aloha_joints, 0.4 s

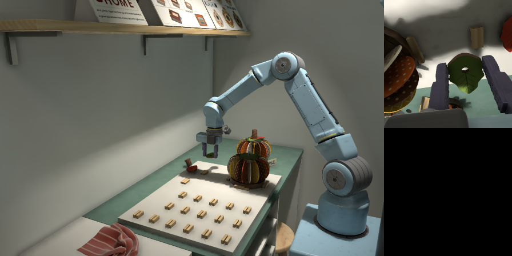R joints 29 33 24 99 -33 59 -103, 564 -112 116, 0 -1 -100, 100 -1 0, 39. Torso joints 454. Base. Camera 47 1084 581, 45 -86 -26, -89 -46 0
[0.508, 0.583, 0.420, 1.733, -0.583, 1.037, -1.798, 0.54, 0.454, 0.000, 0.000, 0.000]

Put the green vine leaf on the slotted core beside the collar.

[0.674, 0.294, 0.478, 1.997, -0.462, 1.044, -1.942, 0.42, 0.453, 0.000, 0.000, 0.000]
